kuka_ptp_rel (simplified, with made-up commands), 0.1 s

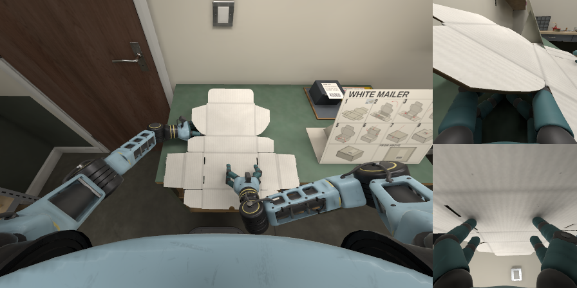R joints 48 38 -114 126 -20 -93 21, 360 -99 885, 81 0 -59, 2 100 2, 90, tips 16 -54 131, 19 52 131, -19 53 131, -19 -53 131. L joints 39 19 -53 40 139 -59 -24, 565 45 881, 23 -95 -21, -97 -23 -1, 6, tips 19 11 132, 19 -11 131, -19 -11 131, -19 11 131. Torso joints 785. Base. Head 0 58. Camera 121 1 1470, 53 0 -85, 0 -100 0

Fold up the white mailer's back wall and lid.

L: GRIP(4.7)
